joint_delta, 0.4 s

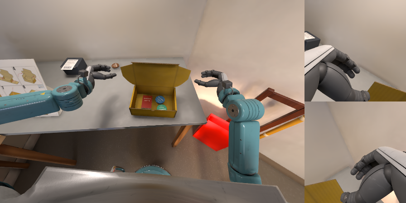R joints 9 9 -1 130 13 -57 71, 535 -192 208, 61 67 -41, 76 -65 6, 41, tips 15 19 124, 21 75 125, 4 75 125. L joints 64 70 -82 128 -11 -52 167, 546 234 209, 65 -66 -38, -71 -70 0, 41, tips 15 -19 125, 21 -75 125, 4 -75 125. Torso joints 288. Base. Head 4 55. Camera 147 5 552, 57 4 -82, 7 -100 0

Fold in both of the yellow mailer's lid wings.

R508480480496437492574499t500500500i500500500m500499500 L501501500500500501500501t500500500i500500500m500500500 B500500500
